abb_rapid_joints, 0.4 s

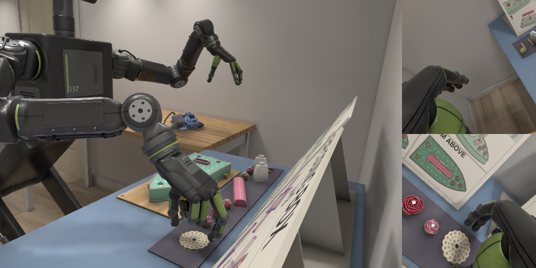R joints 66 44 -64 78 -128 63 -146, 633 -286 818, -1 0 -100, 100 -1 -1, 61, tips 15 8 124, 24 85 125, 6 85 125, -10 40 66, -21 39 60. L joints 63 66 -23 111 72 -102 29, 450 368 1045, 0 0 -100, -100 0 0, 96, tips 15 12 123, 21 -106 124, 4 -106 125, -13 -107 122, -28 -104 102. Torso joints 329. Base. Camera 809 -707 1104, -37 90 -24, 92 39 6
T_ROB_R: MoveAbsJ [66.4,44.0,-64.4,77.9,-127.8,63.1,-146.5], vmax, fine, tool0;
T_ROB_R: g_MoveTo 61.5;
T_ROB_R: Set_thumb [15.1,8.4,124.4];
T_ROB_R: Set_index [23.8,84.8,125.3];
T_ROB_R: Set_middle [6.1,85.0,125.3];
T_ROB_R: Set_ring [-9.7,40.1,66.3];
T_ROB_R: Set_little [-21.5,38.8,60.0];
T_ROB_L: MoveAbsJ [62.8,66.1,-22.7,111.1,71.6,-102.0,29.1], vmax, fine, tool0;
T_ROB_L: g_MoveTo 96.0;
T_ROB_L: Set_thumb [15.0,12.0,123.1];
T_ROB_L: Set_index [21.1,-105.6,124.2];
T_ROB_L: Set_middle [4.0,-106.2,125.3];
T_ROB_L: Set_ring [-12.6,-106.9,121.5];
T_ROB_L: Set_little [-28.2,-104.4,102.2];
Set_torso [328.5];
Set_base [0.0,0.0,0.0];

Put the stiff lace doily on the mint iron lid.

T_ROB_R: MoveAbsJ [66.3,44.1,-64.3,77.7,-127.7,62.8,-146.6], vmax, fine, tool0;
T_ROB_R: g_MoveTo 61.7;
T_ROB_R: Set_thumb [15.2,8.1,124.4];
T_ROB_R: Set_middle [6.0,85.2,125.4];
T_ROB_R: Set_ring [-9.7,40.1,66.4];
T_ROB_R: Set_little [-21.3,38.8,60.1];
Set_base [0.0,-0.2,0.0];
